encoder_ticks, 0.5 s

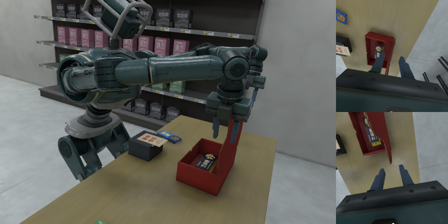R joints 107 27 -98 55 -68 94 -62, 595 -194 261, 1 20 -98, 100 0 1, 40. L joints 111 26 -103 58 -61 90 -59, 586 168 267, 0 -24 -97, 100 0 0, 40. Torso joints 315. Base. Camera 710 -808 534, -41 84 -34, 88 47 9
3270,2360,937,2671,1280,3112,1346,40,3306,2349,879,2702,1355,3073,1378,40,315,0,0,2048

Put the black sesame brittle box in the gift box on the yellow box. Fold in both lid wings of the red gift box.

3269,2360,937,2670,1280,3113,1346,40,3297,2326,868,2665,1339,3080,1359,40,315,0,0,2048
